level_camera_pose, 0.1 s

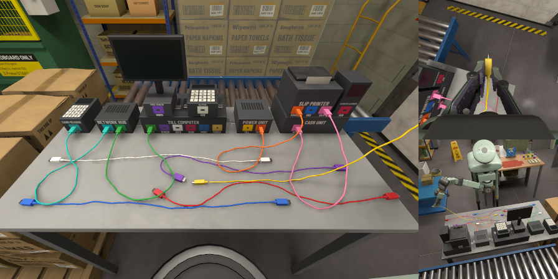R 547 180 328, 55 82 16, 29 0 -96, 12. Base. Head 0 45. Camera 496, 0 71 71, 100 0 0
R637545332555582516529500404012 B500500500 E500500

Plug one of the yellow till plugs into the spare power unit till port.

R643539332557580521534500406000
